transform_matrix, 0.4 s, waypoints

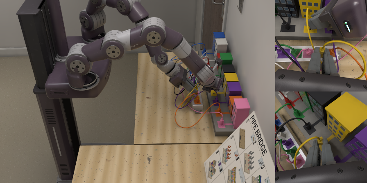R 629 -79 75, 32 58 -75, 87 -50 -1, 11. L 536 -94 74, 69 -12 -71, -17 -99 0, 11. Base. Camera 364 -1375 1049, -5 79 -61, 100 3 -5
right matrix: 0.381 0.867 0.321 0.629 0.647 -0.498 0.578 -0.079 0.661 -0.012 -0.751 0.075; gripper: 0.011
left matrix: 0.700 -0.171 0.693 0.536 -0.123 -0.985 -0.119 -0.094 0.703 -0.002 -0.711 0.074; gripper: 0.011
base: 0.000 0.000 0.000

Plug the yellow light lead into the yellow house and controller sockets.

right matrix: 0.381 0.867 0.322 0.629 0.647 -0.498 0.577 -0.079 0.661 -0.012 -0.751 0.063; gripper: 0.000
left matrix: 0.699 -0.172 0.694 0.538 -0.123 -0.985 -0.121 -0.095 0.705 -0.001 -0.709 0.062; gripper: 0.000
